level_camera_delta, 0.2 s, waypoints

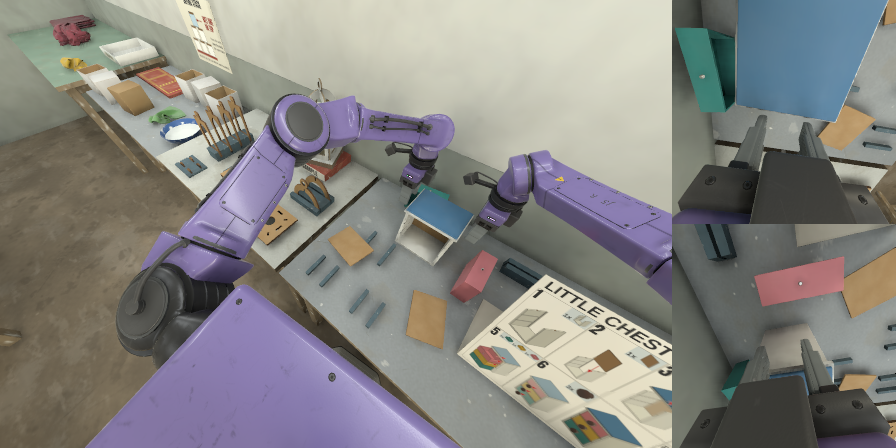R 381 511 338, 0 100 0, -66 0 -75, 44. L 224 510 475, 0 100 1, -66 1 -75, 44. Base. Camera 688, 0 81 58, 100 0 0

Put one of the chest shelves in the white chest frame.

R500492500 L500492500 B500500500
